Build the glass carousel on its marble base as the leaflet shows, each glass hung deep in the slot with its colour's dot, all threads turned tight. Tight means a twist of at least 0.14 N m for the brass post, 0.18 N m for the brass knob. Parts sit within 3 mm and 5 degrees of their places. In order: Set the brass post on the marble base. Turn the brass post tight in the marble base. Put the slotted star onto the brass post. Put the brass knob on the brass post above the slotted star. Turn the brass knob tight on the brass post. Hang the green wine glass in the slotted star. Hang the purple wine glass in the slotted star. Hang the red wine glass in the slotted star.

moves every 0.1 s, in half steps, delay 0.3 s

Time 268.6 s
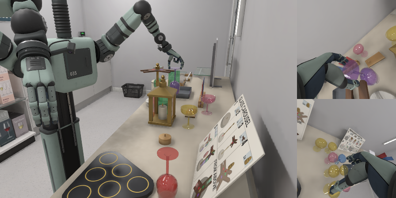C520 R450543349500600500547500412081t513490603i518589604m503590605r489590602e374483377 L541559560499600500400499506059t513495605i520424605m506424605r492464548e492479516

hold
L490498508
L480500515
L471500520
L468502523
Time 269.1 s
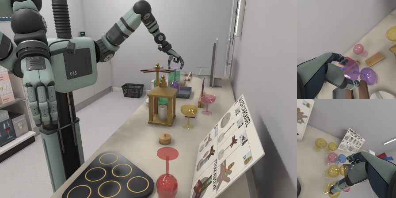C520 R450543349500600500547500412081t513490603i518589604m503590605r489590602e374483377 L541559560499600500400499506059t513495605i520424605m506424605r492464548e492479516

L466504526
L466504524
L470504523
L474506517
L483510512
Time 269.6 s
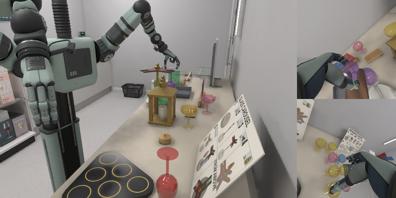C520 R450543349500600500547500412081t513490603i518589604m503590605r489590602e374483377 L534560565500600500400500506059t513495605i520424605m506424605r492464548e492478521

L490510508
L494506502
hold
L498500501
hold
